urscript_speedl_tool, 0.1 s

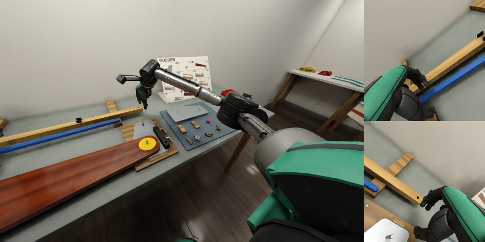R -175 332 543, 0 100 0, -54 0 84, 42, tips 15 18 124, 24 75 125, 6 76 125, -10 40 66, -21 39 60. L -596 333 269, -1 100 0, 54 1 -84, 43, tips 15 -18 124, 23 -76 125, 6 -76 125, -10 -40 66, -22 -39 60. Base. Head -33 32. Camera 444, 4 62 78, 100 -7 0

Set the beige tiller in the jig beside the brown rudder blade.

speedl(in_tool([0.000, 0.000, 0.000, 0.00, 0.00, 0.00]), a=5) # right
rq_move(141) # right
set_thumb([0.000, 0.000, 0.000]) # right
set_index([0.000, 0.000, 0.000]) # right
set_middle([0.000, 0.000, 0.000]) # right
set_ring([0.000, 0.000, 0.000]) # right
set_little([0.000, 0.000, 0.000]) # right
speedl(in_tool([0.000, 0.000, 0.000, 0.00, 0.00, 0.00]), a=5) # left
rq_move(139) # left
set_thumb([0.000, 0.000, 0.000]) # left
set_index([0.000, 0.000, 0.000]) # left
set_middle([0.000, 0.000, 0.000]) # left
set_ring([0.000, 0.000, 0.000]) # left
set_little([0.000, 0.000, 0.000]) # left
set_base([0.100, -0.011, 0.00])
set_head([0.00, 0.00])
